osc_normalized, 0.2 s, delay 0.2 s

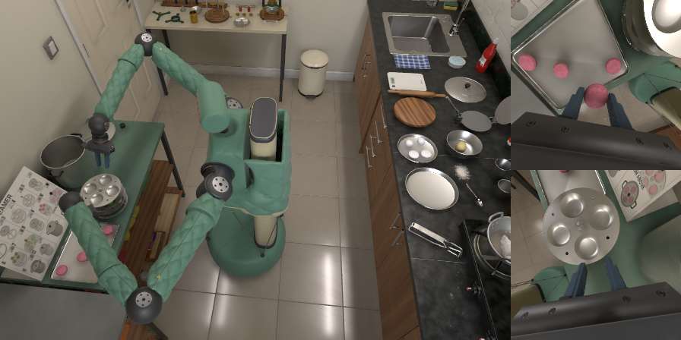R 646 104 956, 10 42 -90, 98 -18 2, 34. L 591 426 925, 0 0 -100, -70 -71 -1, 42. Base. Camera -198 1069 2274, 7 -60 -80, -100 -9 -2

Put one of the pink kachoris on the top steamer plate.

[0.048, -0.266, -0.008, -0.071, 0.004, 0.201, 0.39, -0.019, -0.290, 0.005, 0.000, 0.000, 0.000, 0.25, 0.000, 0.000, 0.000]
